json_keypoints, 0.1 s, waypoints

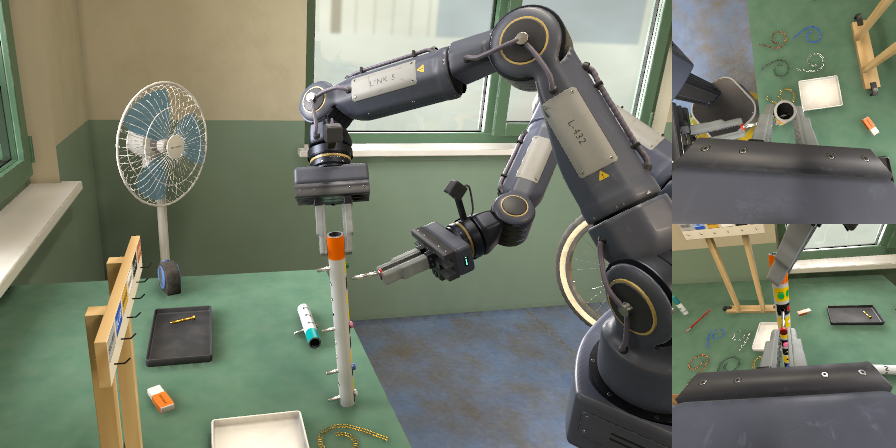R 426 251 227, 48 82 -33, 87 -50 1, 9. L 471 325 279, -44 35 -83, 74 66 -11, 25. Camera -32 913 582, 62 -72 -33, -75 -66 4
{"right": {"points": [369.0, 153.3, 266.3, 413.5, 258.7, 227.2, 438.7, 244.1, 227.4]}, "left": {"points": [523.4, 282.2, 377.9, 487.6, 339.5, 276.2, 454.5, 309.7, 281.0]}}

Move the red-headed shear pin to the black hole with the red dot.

{"right": {"points": [371.9, 160.6, 266.1, 420.2, 263.7, 226.9, 437.7, 253.6, 227.0]}, "left": {"points": [520.9, 283.6, 369.1, 476.8, 331.5, 267.7, 461.6, 318.0, 270.0]}}
